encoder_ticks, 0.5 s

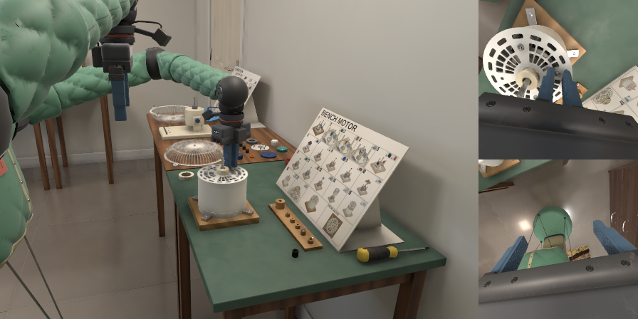R joints 127 54 -86 132 -51 100 -98, 454 -183 368, 0 0 -100, 0 -100 0, 110. L joints 104 35 -98 108 101 -86 -167, 724 60 139, 0 0 -100, 85 52 0, 14. Torso joints 516. Camera 511 -947 540, 21 91 -35, 98 -22 3
3495,2668,1064,3551,1465,3180,929,110,3233,2447,934,3273,3194,1065,146,14,516

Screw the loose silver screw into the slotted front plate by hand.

3495,2668,1064,3552,1464,3180,929,110,3246,2445,916,3273,3201,1077,478,14,517
